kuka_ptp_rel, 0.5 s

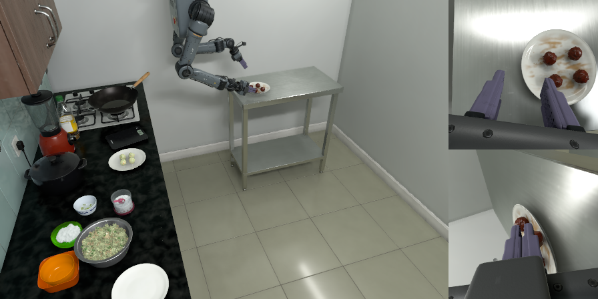R joints -28 -8 -9 91 -3 0 76, 403 -93 61, 89 20 -41, -40 -9 -91, 5. L joints -21 -6 -15 118 20 -62 157, 417 131 160, 55 -12 -82, -21 -98 1, 49. Torso joints 656. Base. Camera -373 -2094 1088, 21 78 -58, 96 -28 -3

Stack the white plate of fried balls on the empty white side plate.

R: PTP_REL {A1 -4.68, A2 1.57, A3 -4.62, A4 1.35, A5 -2.90, A6 1.23, A7 -2.99}
R: GRIP(13.6)
L: PTP_REL {A1 1.49, A2 -4.22, A3 13.02, A4 9.71, A5 -8.18, A6 -12.55, A7 -1.87}
SET_torso({t1 -1.0})
